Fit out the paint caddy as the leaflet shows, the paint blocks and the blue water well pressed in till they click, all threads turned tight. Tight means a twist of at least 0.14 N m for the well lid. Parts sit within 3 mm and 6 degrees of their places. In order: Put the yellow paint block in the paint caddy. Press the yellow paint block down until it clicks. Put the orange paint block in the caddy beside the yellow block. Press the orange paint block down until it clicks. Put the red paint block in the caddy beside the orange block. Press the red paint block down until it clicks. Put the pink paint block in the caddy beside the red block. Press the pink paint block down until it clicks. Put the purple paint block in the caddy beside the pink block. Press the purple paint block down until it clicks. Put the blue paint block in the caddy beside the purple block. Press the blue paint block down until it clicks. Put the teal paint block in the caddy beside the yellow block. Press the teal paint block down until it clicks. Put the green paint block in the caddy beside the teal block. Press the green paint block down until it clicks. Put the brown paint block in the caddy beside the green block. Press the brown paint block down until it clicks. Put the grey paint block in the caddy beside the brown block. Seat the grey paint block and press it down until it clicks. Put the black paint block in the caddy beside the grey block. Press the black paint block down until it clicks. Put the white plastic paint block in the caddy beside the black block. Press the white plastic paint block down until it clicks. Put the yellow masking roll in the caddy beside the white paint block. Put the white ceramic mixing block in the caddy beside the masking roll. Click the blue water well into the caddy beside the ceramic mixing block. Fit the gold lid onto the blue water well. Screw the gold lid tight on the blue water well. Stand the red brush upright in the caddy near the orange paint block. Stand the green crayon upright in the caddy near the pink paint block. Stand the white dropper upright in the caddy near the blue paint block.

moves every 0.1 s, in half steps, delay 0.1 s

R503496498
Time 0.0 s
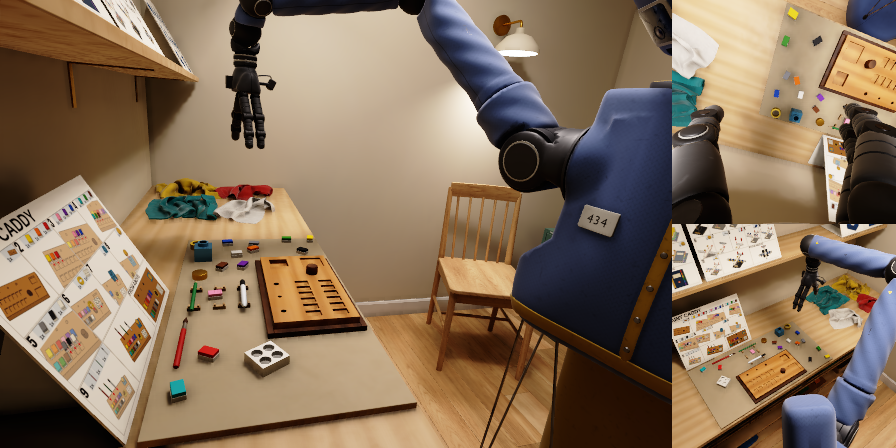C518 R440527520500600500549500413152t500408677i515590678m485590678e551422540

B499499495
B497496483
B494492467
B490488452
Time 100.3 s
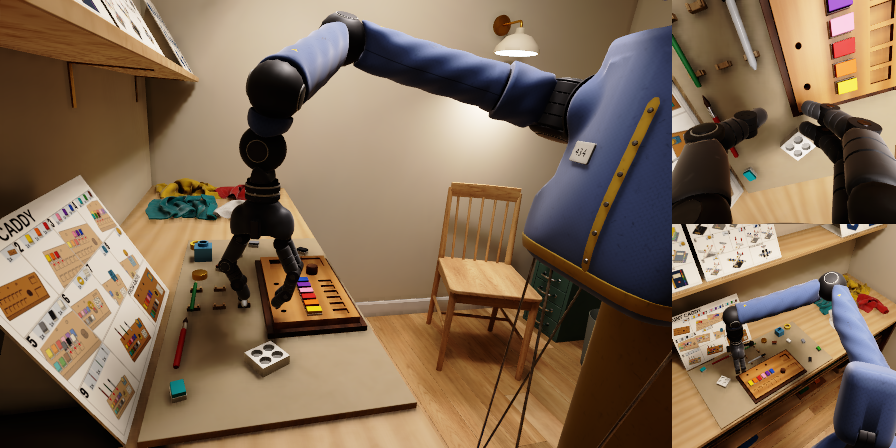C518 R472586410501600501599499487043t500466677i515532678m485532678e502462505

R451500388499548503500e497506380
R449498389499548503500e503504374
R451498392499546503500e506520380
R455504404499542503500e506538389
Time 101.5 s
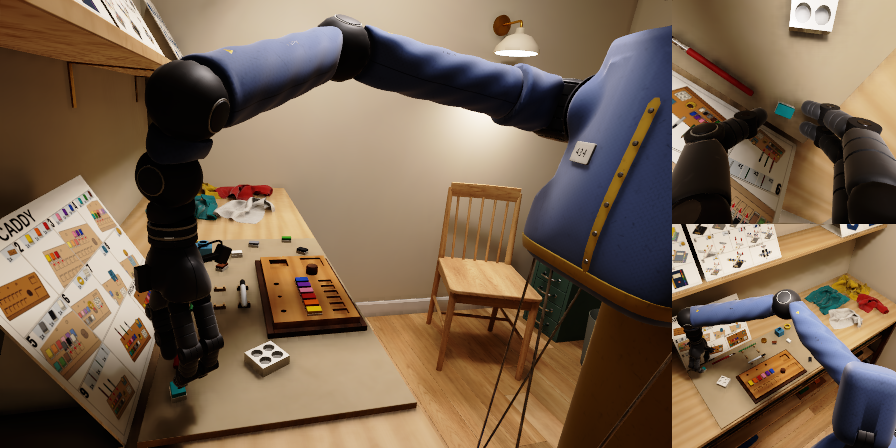C518 R452591369501600500574500433043t500466677i515532678m485532678e503473460

hold
R503504501500502500500
R502514499500504500500
R503526498500504500500
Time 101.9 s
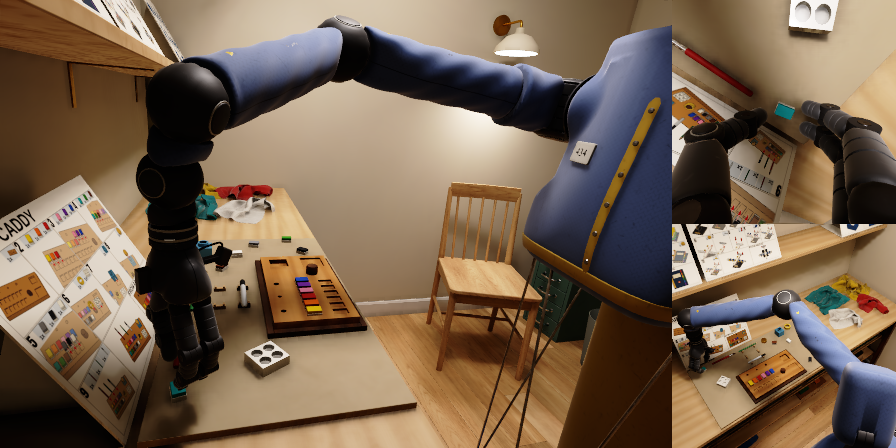C518 R452592369501600500573500432043t500466677i515532678m485532678e502473460

R503534498501504502500
R502530499
R502520499
hold
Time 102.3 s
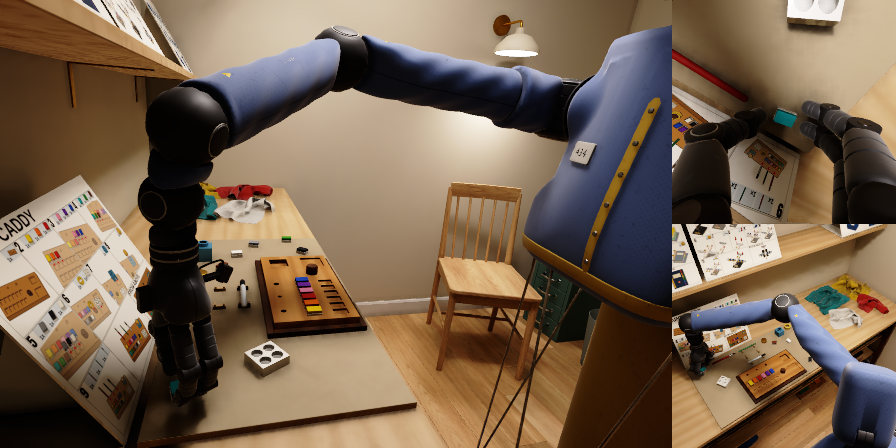C518 R452599368500600501572500430043t500466677i515532678m485532678e502478459

hold
hold
Rt500505499i500496500m500497500
Rt500506499i500490500m500489500
Rt500505500i500495500
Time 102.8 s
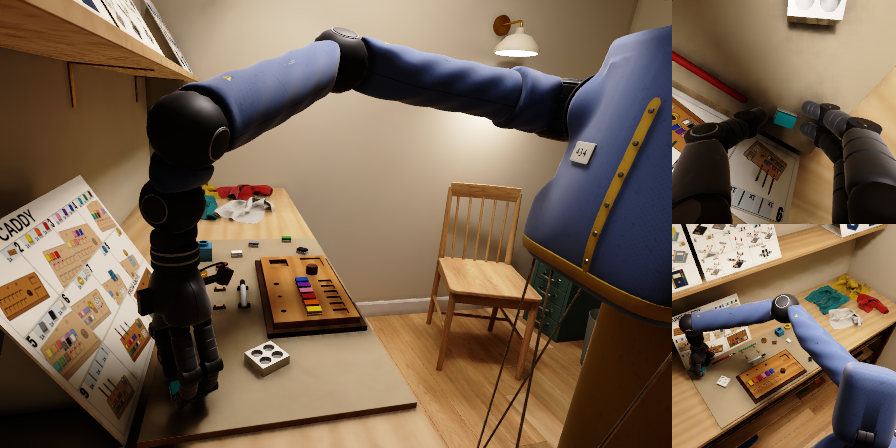C518 R452600369500600501572500430041t500467677i515531678m485532678e502478460

Rt500504500i500495500m500496500
Rt500504500i500497500m500497500
Rt500501500i500499500m500500501
Rt500503499i500498499m500497499
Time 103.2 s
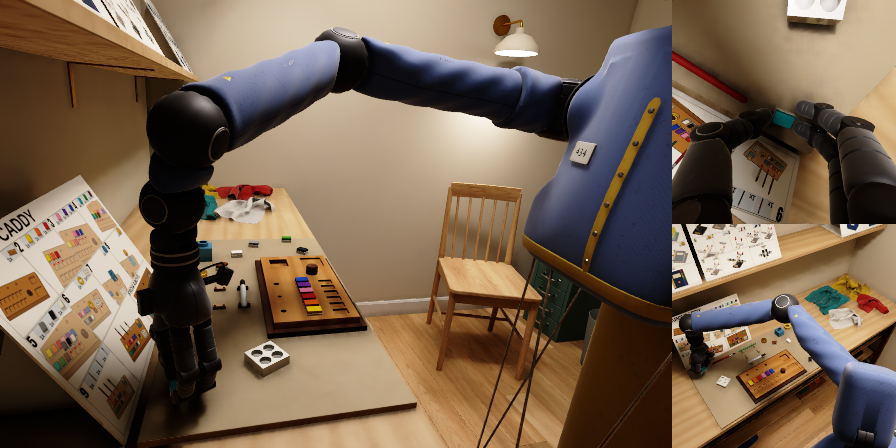C518 R452600369500600501572500430026t500474676i515523678m485523678e502478460

Rt500506498i500496498m500494498
Rt500507498i500494499m500493498
R502500499
hold
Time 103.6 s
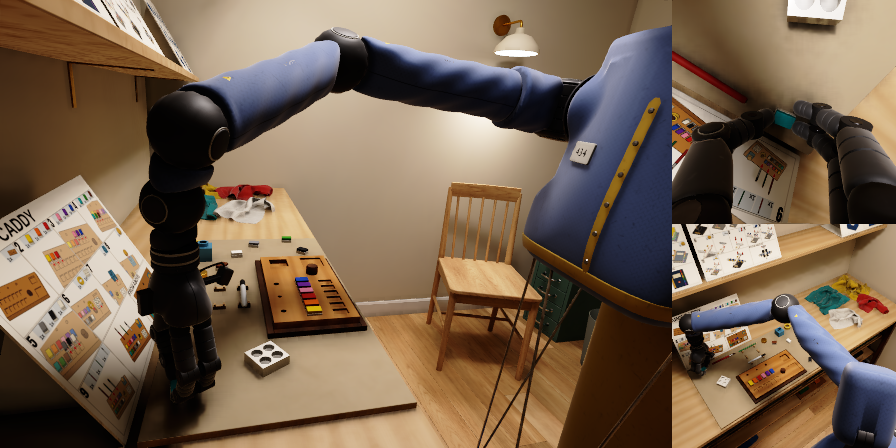C518 R452600369500600501572500430022t500476676i515520677m485522678e502478460

R503500498t500505498m500492498
hold
Rt500506499
hold
R502496499
R502486499t500505499m500494499
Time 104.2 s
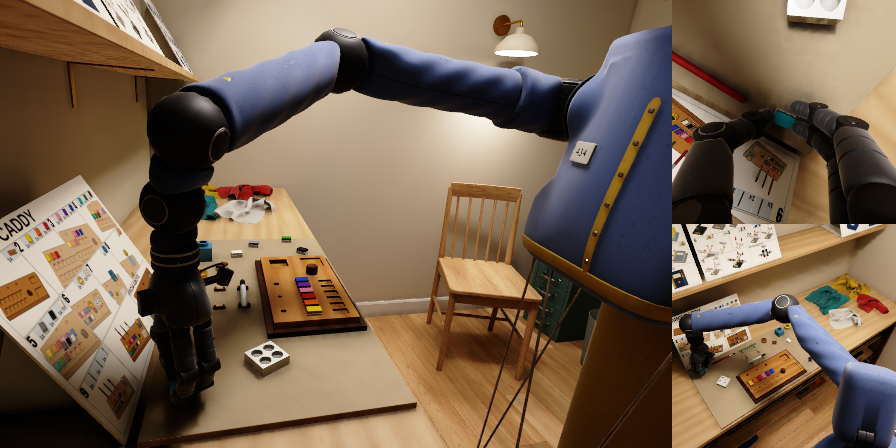C518 R452600368500600500572500430020t500477676i515517677m485522678e502479459

R504470500t500503499i500501500m500495499
R516442512500492500500t500502499i500502500m500495499
R529424527500482500500t500501500i500503501m500496499e501440538
R553438553500464500500t500500499
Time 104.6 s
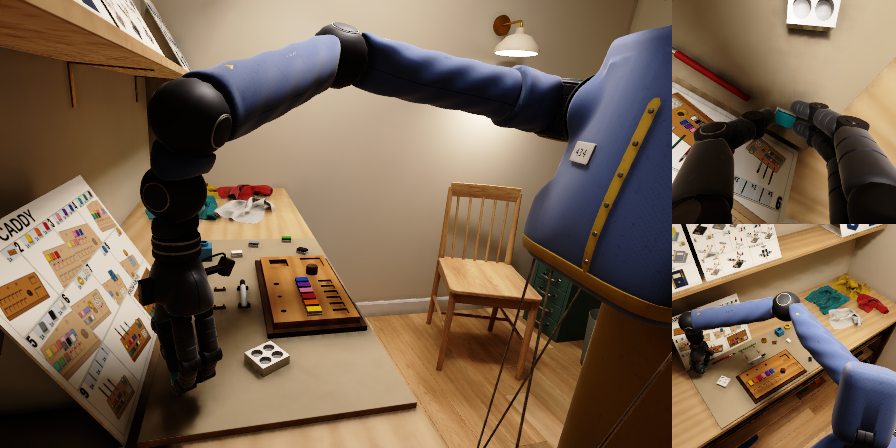C518 R454594369500600501573500432021t500477676i515518677m485522678e502474462

R576464574500448500500t500501500m500497499
R588488588501442497500i500501500
R589496585501440497500t500503499i500500499m500496499
R589498585503440496500e505468587
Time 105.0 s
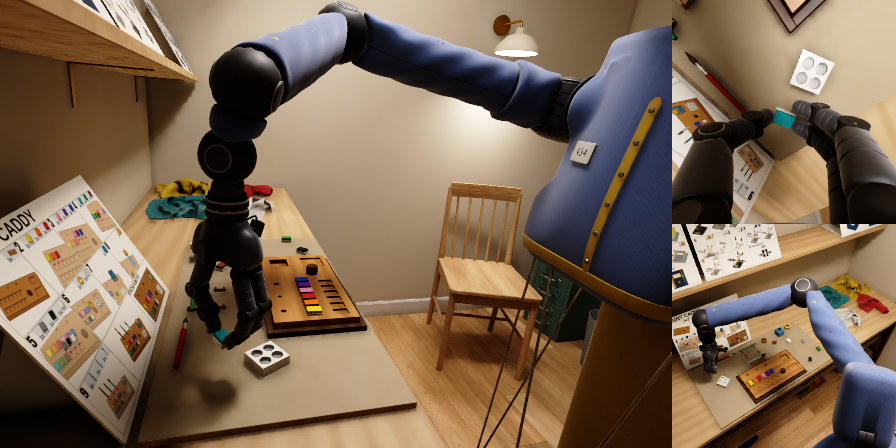C518 R468585384499600500591501460023t500475677i515520678m485522678e502462481

R591498589504438495500i500499500e509466582
R591498589508438493500t500504499i500499500m500495498e511468565
R592500586510438490500t500505499i500498500m500494498e511472549
R588498584512438489500e512470542
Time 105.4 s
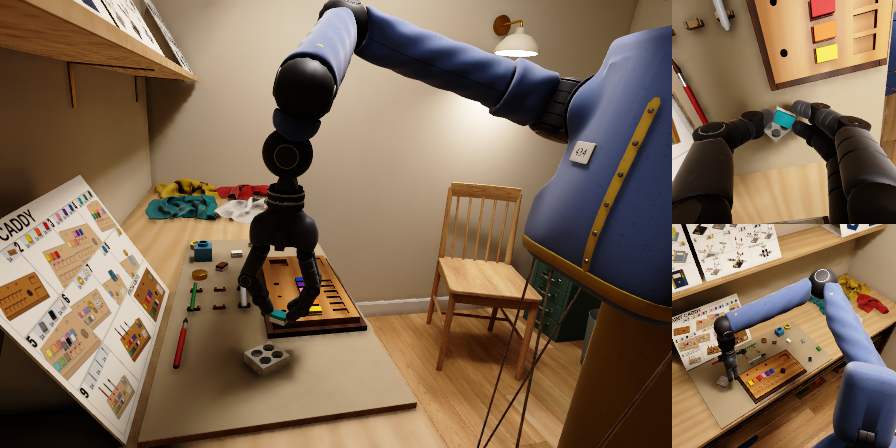C518 R486585403500600502600500503022t500476676i515519677m485522678e504454498

R588500584512438489500e512472534
R581506579511444491500t500503499m500495499e510478526
R570514564511454491500t500502499i500501500m500496499
R546522541508470493500t500501499
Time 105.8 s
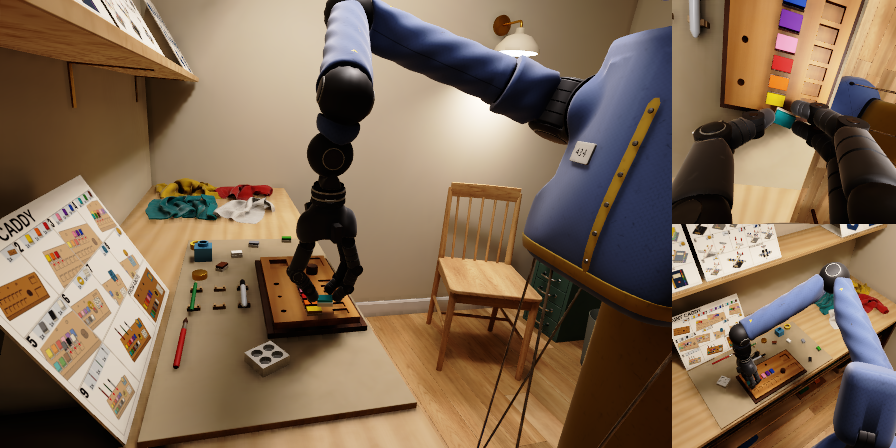C518 R504586420503599510589493545021t500477676i515518677m485522678e506448506

R519526514504488495500t500501500i500502501m500497499
R504518503m500496499
R502506499t500503499i500500501m500495499
Rm500496499
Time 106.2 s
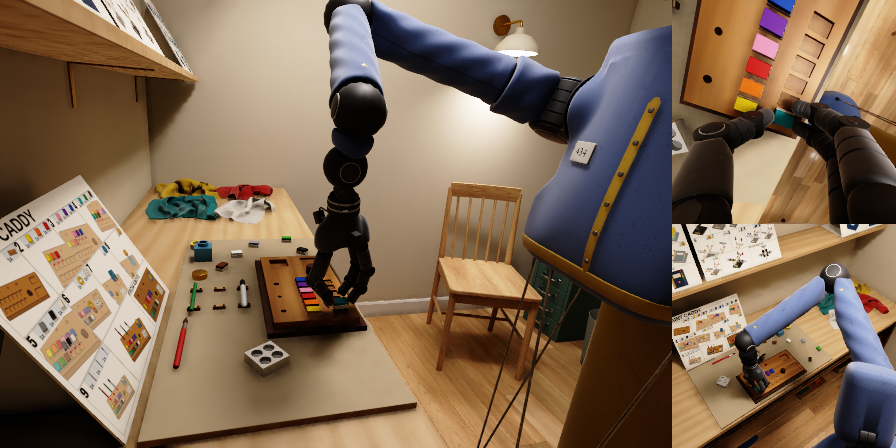C518 R510591426505599514582488556022t500475677i515519677m485522678e506450507

Rt500503499
Rt500502500i500501500m500497499
R503502496
R505506493t500501500
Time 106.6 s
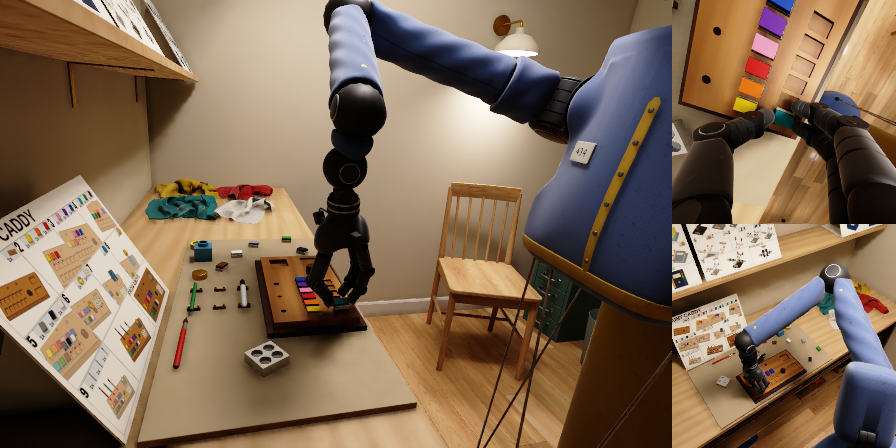C518 R510591426505599514582488556022t500476677i515519678m485521678e506450507

R505506493m500498499
R503506494
R502504495
R502500495
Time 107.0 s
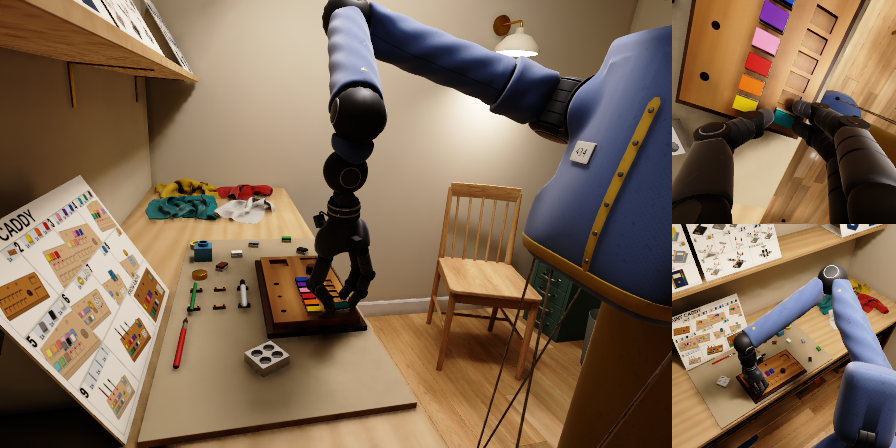C518 R510593425505599514582488556023t500475677i515520678m485521678e505451505

Ri500501500m500498500
R502498499
Rt500501500i500500499m500499500
Rt500499500i500501500m500501500
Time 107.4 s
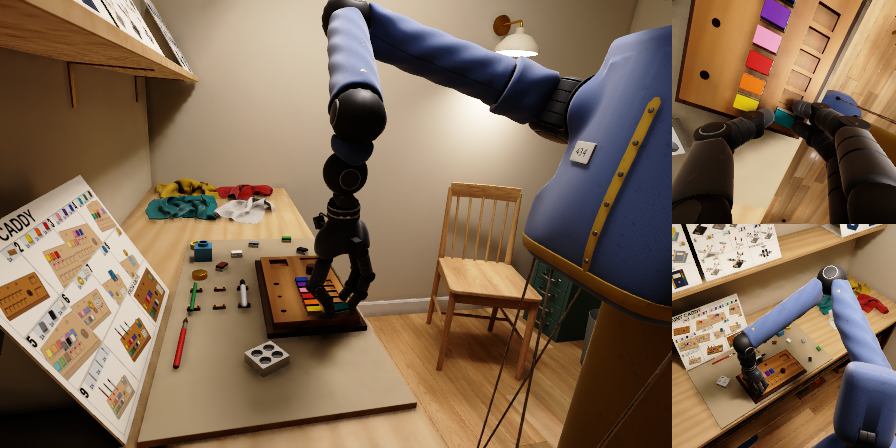C518 R510593425505599514582488556023t500476677i515521678m485522679e505451505

Rt500497500i500502500m500502499
Rt500495500i500504500m500503499
Rt500497500m500503500
Ri500504500
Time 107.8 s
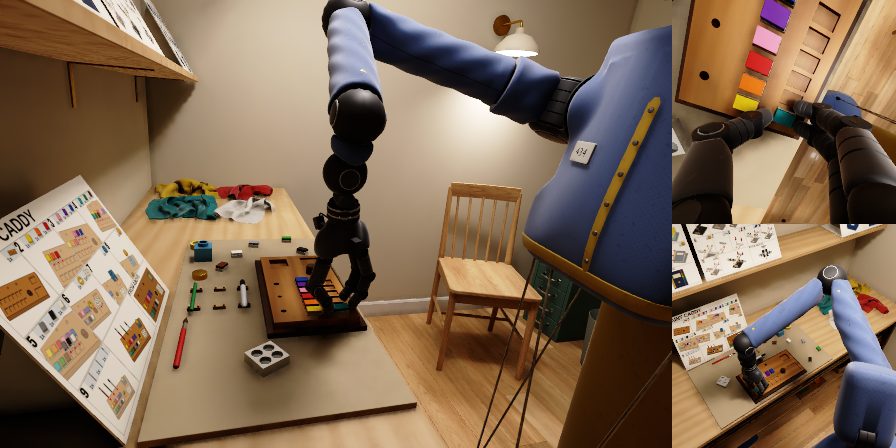C518 R510593425505599514582488556027t500473677i515522678m485524678e505451505

hold
Rm500501500
R503488498
R506478499t500498500i500501500m500502500
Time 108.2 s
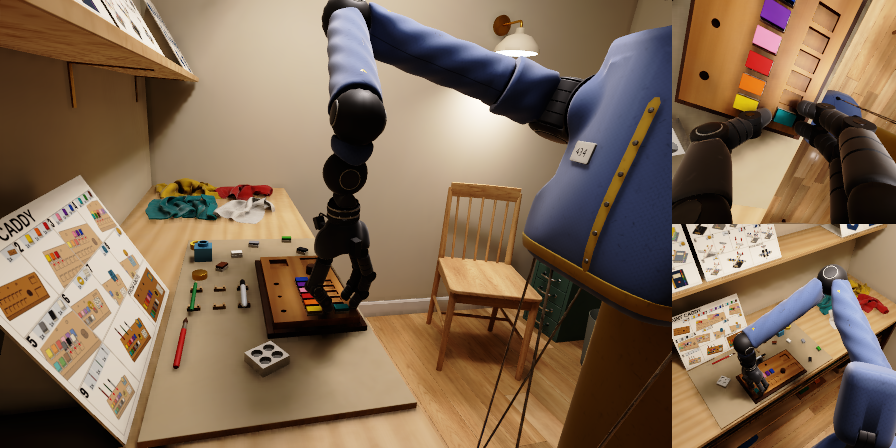C518 R510593425505599514582488556031t500472677i515526678m485526678e505451505

R515478506t500499500m500501500
R526484513
R531492515e505492513
R530498513
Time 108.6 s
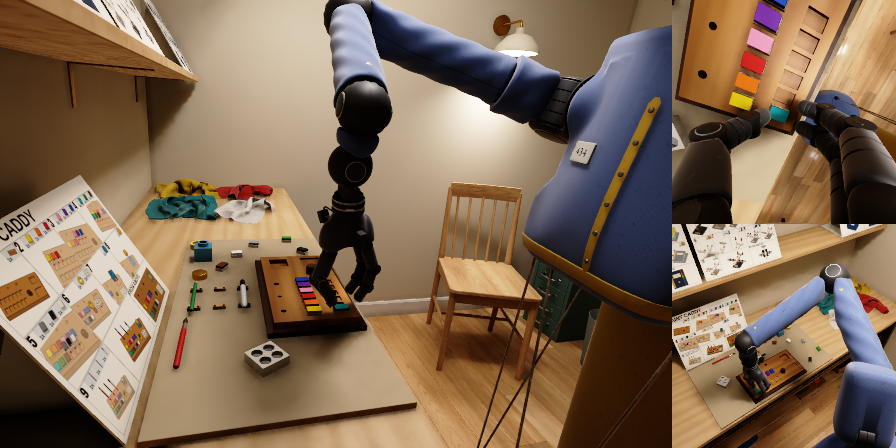C518 R514589427504599514582488556033t500471677i515527678m485527678e506448508

R520508507
R510516501
R503520498
R503522501
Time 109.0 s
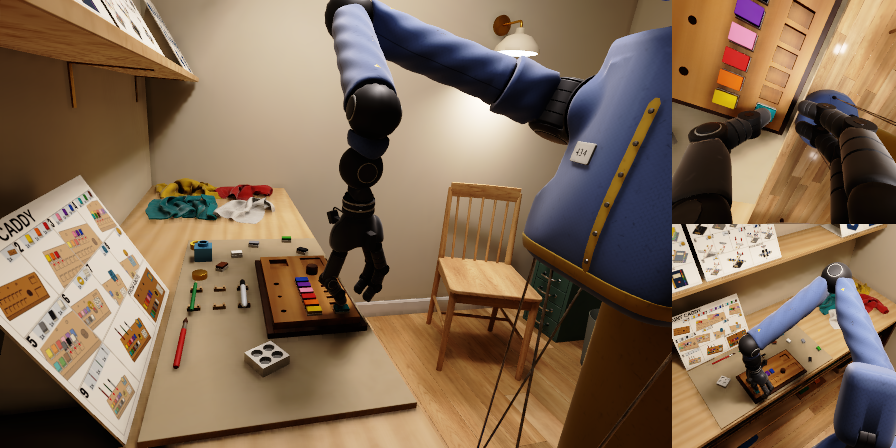C518 R517591428504599514582489556033t500472676i515527678m485527678e506449508

Rt500499501
R506518503
Rt500497502
hold
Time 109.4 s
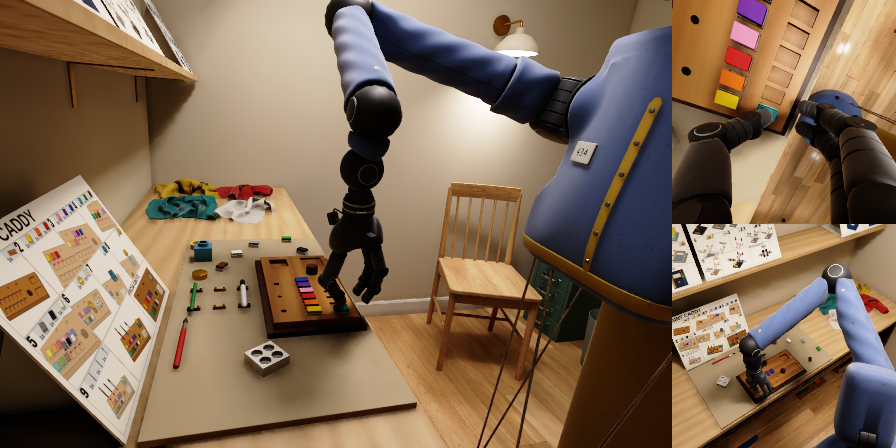C518 R516591428503599513582491556031t500474675i515527678m485527678e506450509

R506516503t500496503
R506504503
R506490503t500495503
R504478503
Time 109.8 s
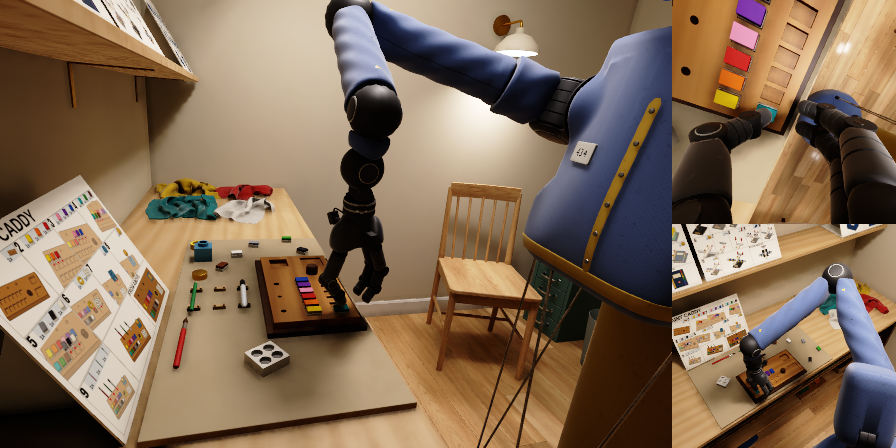C518 R517591428504599513582490556033t500471677i515527678m485527678e506449509

R499468507t500494501i500504500m500504500
R486472540500502500500t500496499i500505500m500505499
R471484578496502500500t500498499m500504500e522494600
R456494605492504502500t500500499e532498631
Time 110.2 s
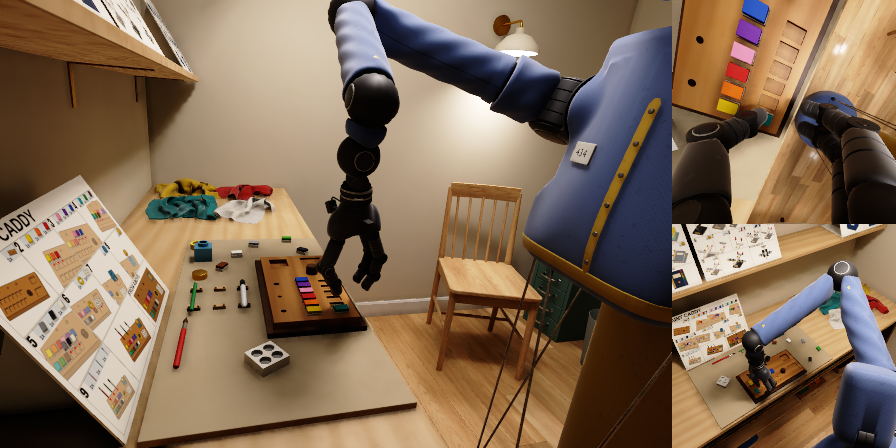C518 R515586434504599513583489555042t500466677i515530678m485530678e508447514

R451496617491506505500m500501500e541504640
R453498616491506505500e548512638
R453496613493506504500e553516635
R452496614493506504500e560520632
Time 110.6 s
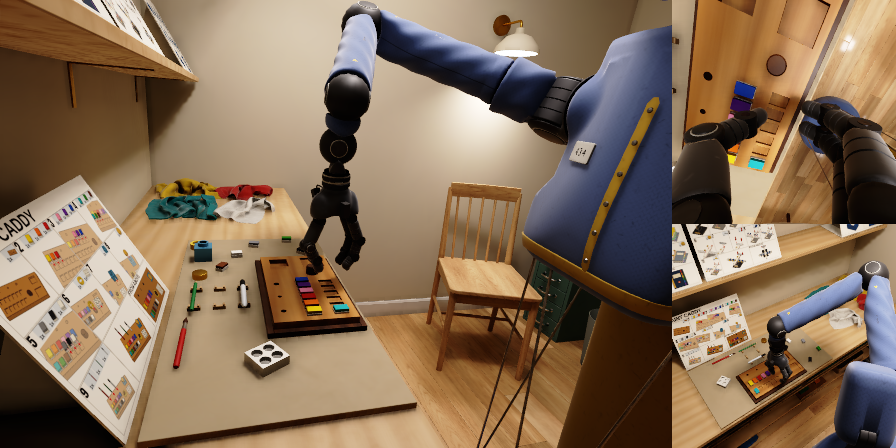C518 R504586459502600506585495553043t500466677i515532678m485532678e517447543

R451498617493504504500e566522626
R451498617495504503500e565522612
R449496618495506503500e565530604
R452498614499506503500e558550596
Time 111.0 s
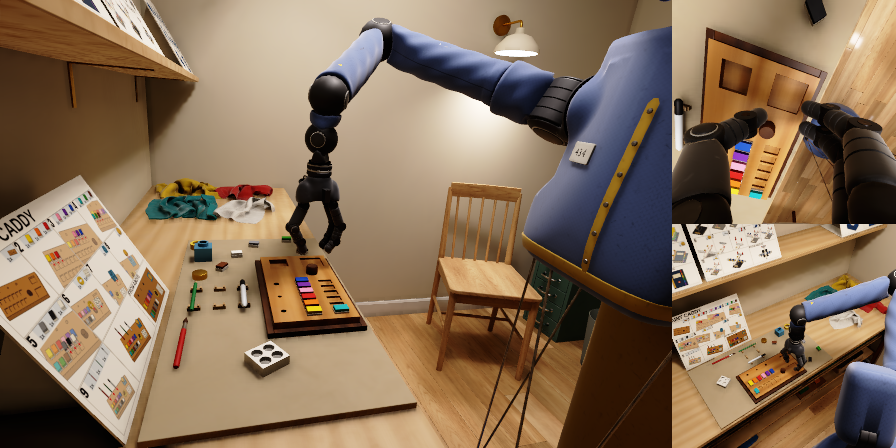C518 R493586484500600500587499550043t500466677i515532678m485532678e530451569

R452498614501506502500
R450498615
R450496615503504501500e544516551
R451498617503506501500e541514544
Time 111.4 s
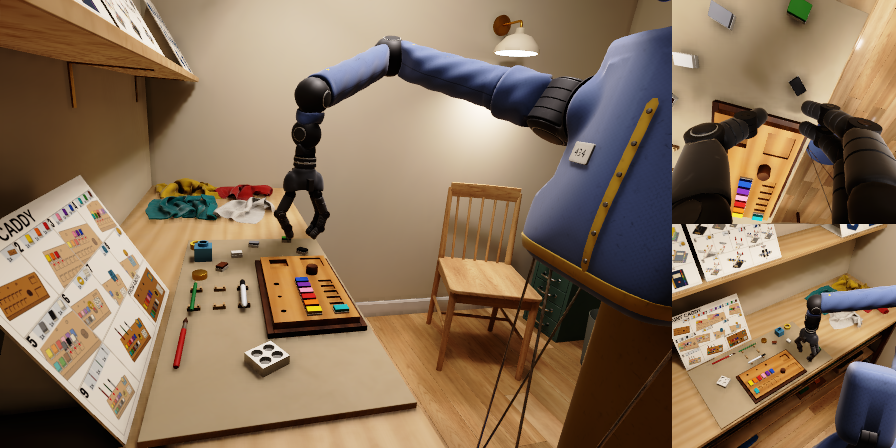C518 R482586509500600499588500547043t500466677i515532678m485532678e543459587

R452498614503506501500e534514536
R456504605503506501500e528514530
R461510590
R476520555e510532517
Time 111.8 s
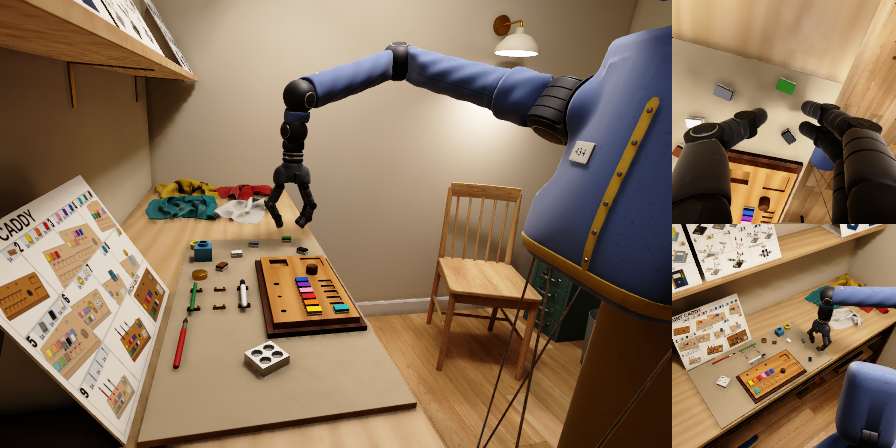C518 R472587532501600499590500543043t500466677i515532678m485532678e551461595

R491526521e500542512
R500518500
R503504496501502502500
hold
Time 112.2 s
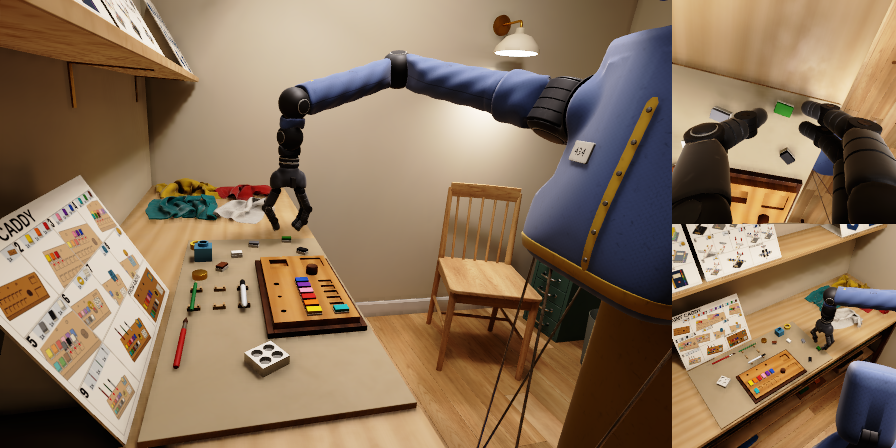C518 R469592537500600500590500543043t500466677i515532678m485532678e552467598

hold
hold
hold
R500504500
R500514500
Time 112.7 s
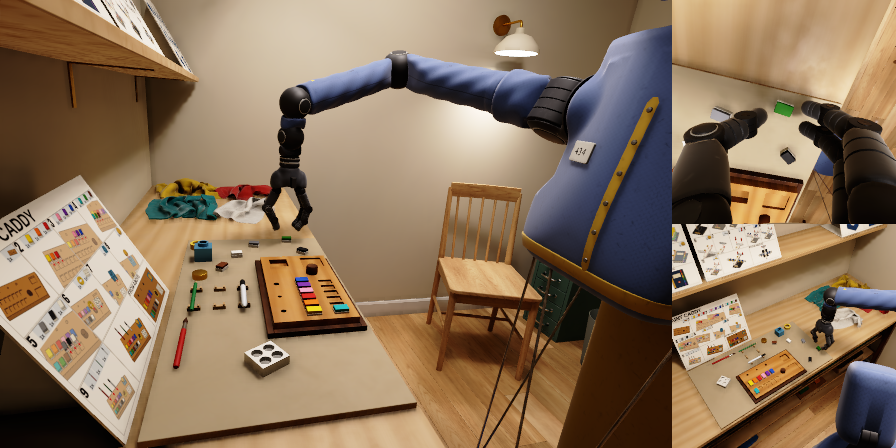C518 R469592537500600500591500542043t500466677i515532678m485532678e552467598

R500526500500498500500
R498532501
R500528500
R502518499
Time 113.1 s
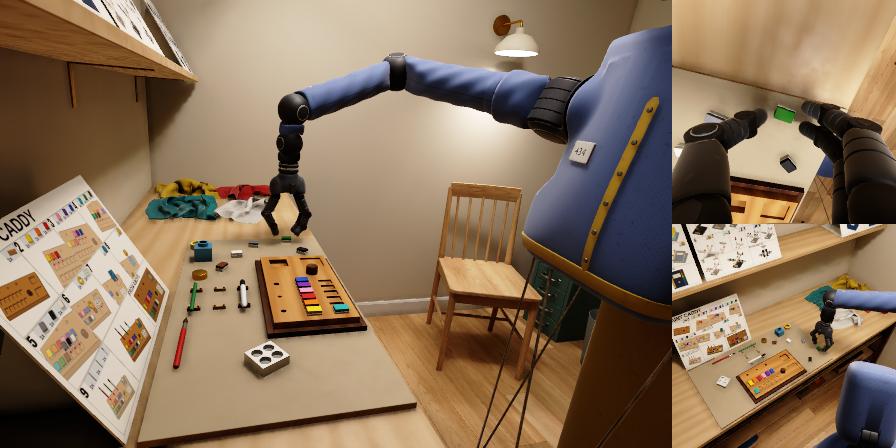C518 R469597538500600500590500543043t500466677i515532678m485532678e550469597

R503508496
hold
hold
R502496499t500505500i500496500m500496500
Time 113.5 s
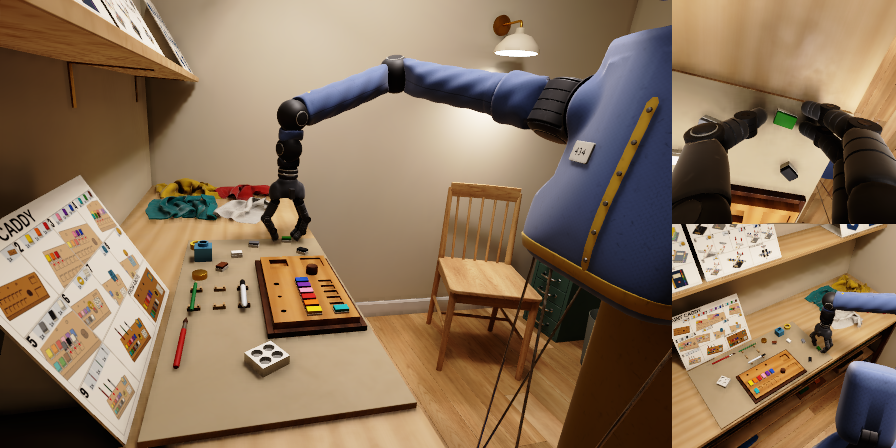C518 R469600538500600500590500543043t500466677i515532678m485532678e550471597

Rt500506500i500490500m500490500
Rt500506500m500494500
Rt500506500i500495500m500495500
Rt500502500i500499500m500499500
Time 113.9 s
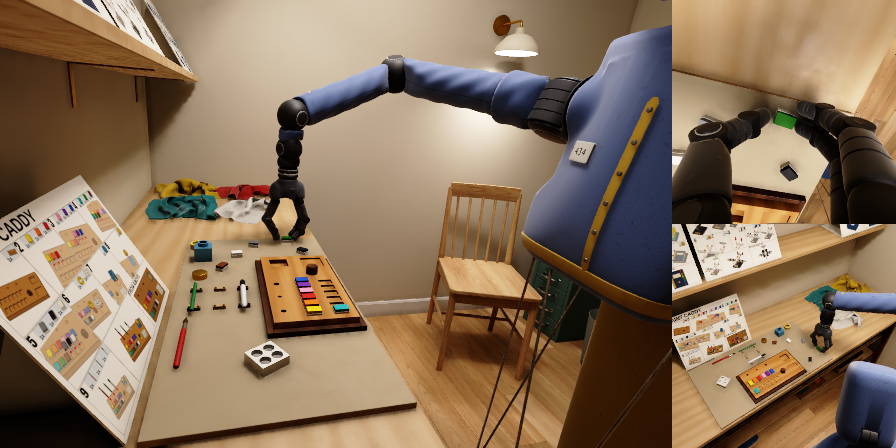C518 R469600538500600500590500543030t500472677i515524678m485525678e550471597

Rt500504498i500498499m500496499
Rt500502500i500499500m500499500
Rt500504499i500498499m500497499
Rt500507498i500496499m500495498
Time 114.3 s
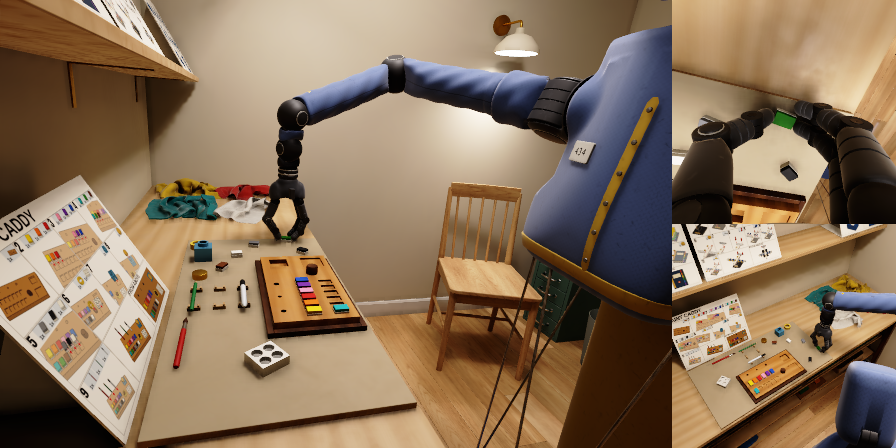C518 R469600538500600500590500543024t500476676i515522677m485524678e550471597

Rt500507498i500495499m500494498
hold
Rm500493498
R502498499m500492498
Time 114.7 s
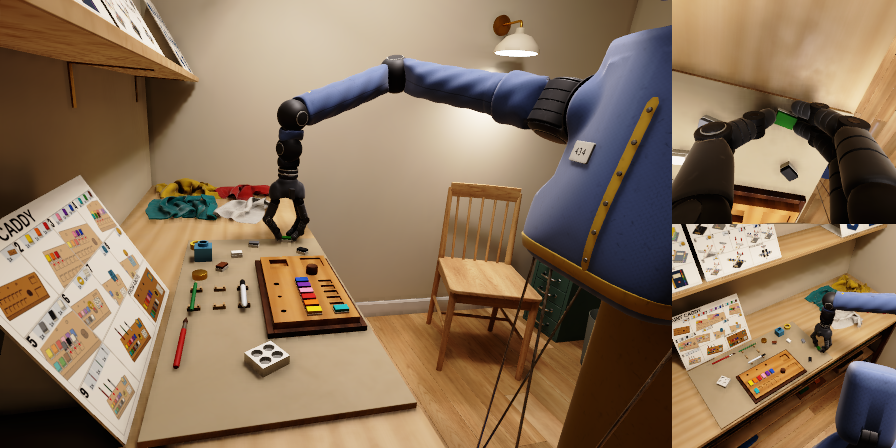C518 R469600538500600500590500543020t500478676i515518676m485524678e550471597

Rm500493499
Rt500504499m500494499
Ri500501500
Rt500503499m500495498
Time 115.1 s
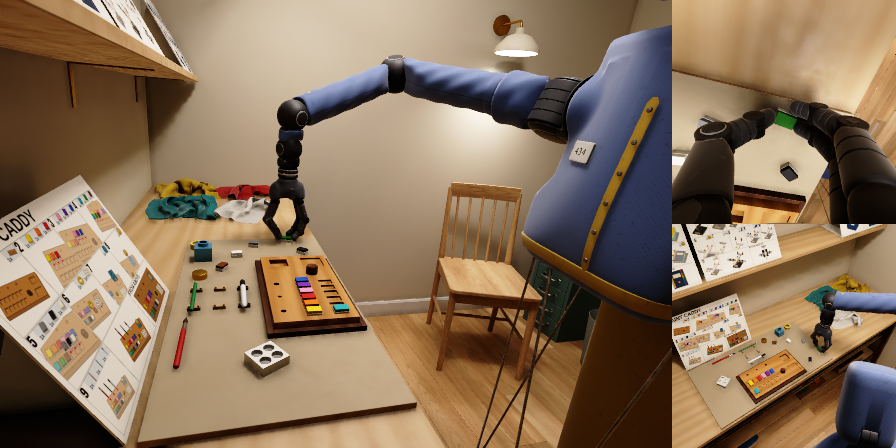C518 R469600538500600500590500543020t500478676i515517676m485524678e550471597

R503496498t500502500i500502501m500496499
R503484498
R503466494m500495499
R509438479t500503499
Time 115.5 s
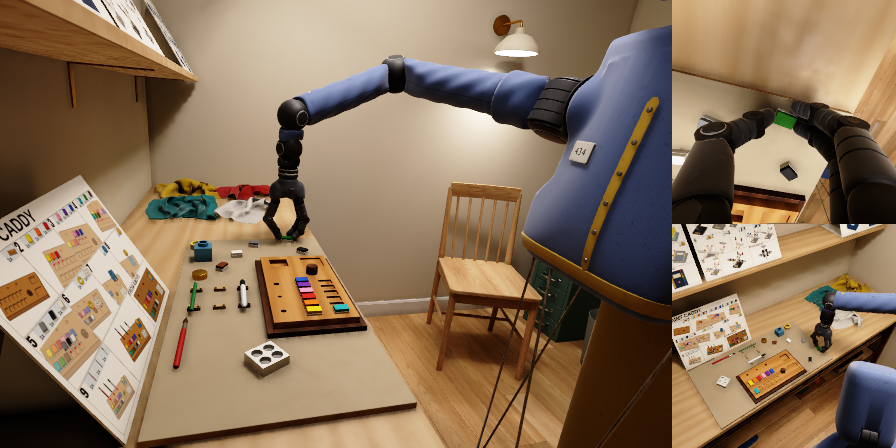C518 R469598538500600500590500543021t500477677i515519677m485524678e550470597

R518424458500498500500t500502499m500496499e501468493
R530440423500496500500i500501500m500497499e488470482
R541468392502496499500t500501499e468480467
R544490379502496499500t500501500e455488456
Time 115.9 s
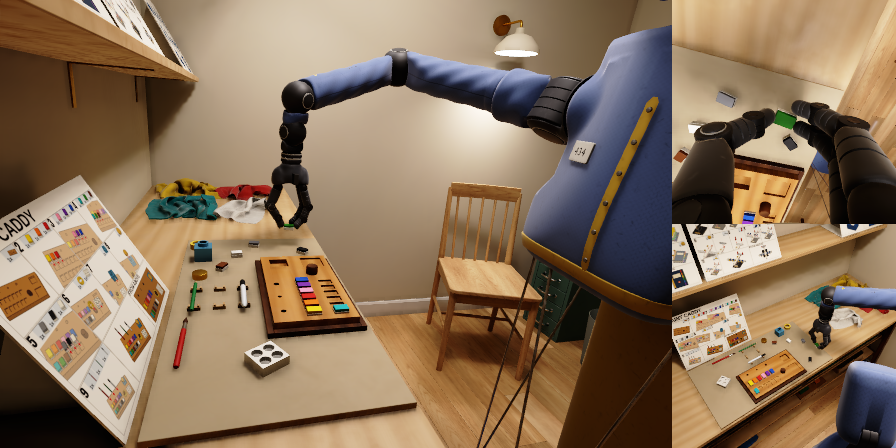C518 R472587529499600500590501544022t500477677i515519677m485524678e550465596

R543498377499496498500t500502499m500496499e449492450
R546498378499494498500t500504499i500499500m500495499e451490449
R549496379t500505499e448494444
R549498379500496500500e445492435
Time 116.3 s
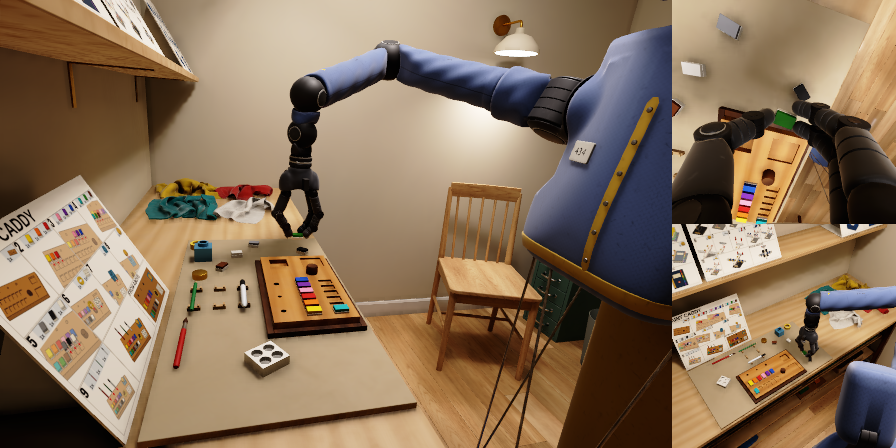C518 R482586500499600501588500548022t500477676i515519677m485523678e537461582

R546498378502494499500t500503499m500496499
R545498376503494496500t500502499
R545496376506494494500t500501499i500501500m500497499e432492398
R546498378509494495500e432484382
